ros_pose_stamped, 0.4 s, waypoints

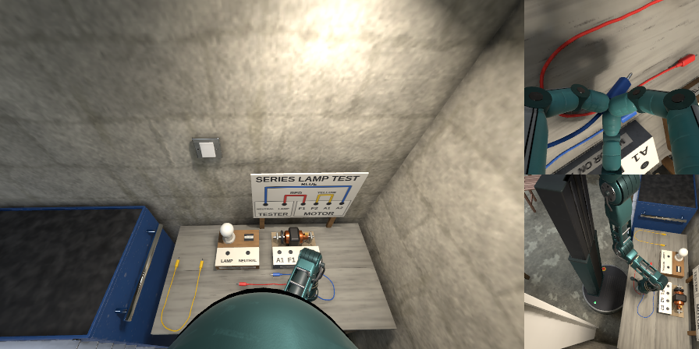R 295 -90 60, 3 44 -90, 73 60 32, 2, tips 0 -12 137, 5 3 134, -9 5 137. Base. Camera 109 1 955, 67 1 -74, 1 -100 0
pose: {position: {x: 0.2947, y: -0.0903, z: 0.0601}, orientation: {x: -0.392, y: -0.891, z: -0.215, w: 0.078}}
gripper: {position: 0.0021}
thumb: {thumb_x: 0.0000, thumb_y: -0.0118, thumb_z: 0.1365}
index: {index_x: 0.0051, index_y: 0.0030, index_z: 0.1344}
middle: {middle_x: -0.0089, middle_y: 0.0052, middle_z: 0.1371}
base: {forward: 0.0000, left: 0.0000, turn_left: 0.000}

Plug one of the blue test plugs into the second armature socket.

pose: {position: {x: 0.3387, y: -0.1135, z: 0.0825}, orientation: {x: -0.255, y: -0.959, z: -0.105, w: -0.069}}
gripper: {position: 0.0000}
thumb: {thumb_x: 0.0000, thumb_y: -0.0058, thumb_z: 0.1326}
index: {index_x: -0.0010, index_y: -0.0001, index_z: 0.1305}
middle: {middle_x: 0.0000, middle_y: 0.0002, middle_z: 0.1302}
base: {forward: 0.0002, left: 0.0000, turn_left: 0.001}
